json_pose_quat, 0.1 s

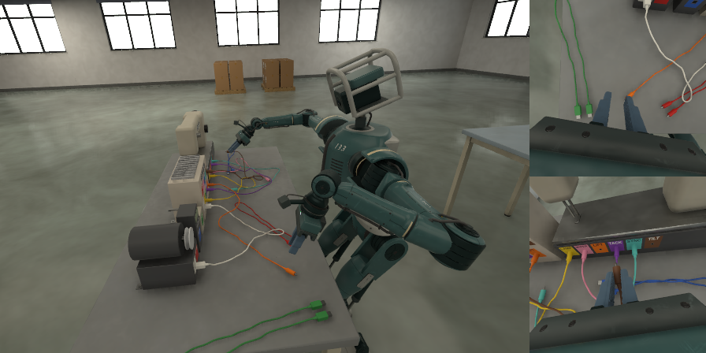R 531 -515 120, 74 11 -66, 15 -99 0, 12. L 355 371 159, 37 -6 -93, -17 -99 -1, 23. Base. Camera 485 957 672, -9 -89 -45, -99 11 -3
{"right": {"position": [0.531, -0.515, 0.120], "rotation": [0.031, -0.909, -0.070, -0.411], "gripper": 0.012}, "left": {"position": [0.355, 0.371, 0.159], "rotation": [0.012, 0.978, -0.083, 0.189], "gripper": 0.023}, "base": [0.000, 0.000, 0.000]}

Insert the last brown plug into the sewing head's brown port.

{"right": {"position": [0.555, -0.565, 0.090], "rotation": [0.010, -0.915, -0.027, -0.403], "gripper": 0.000}, "base": [0.000, 0.000, 0.001]}
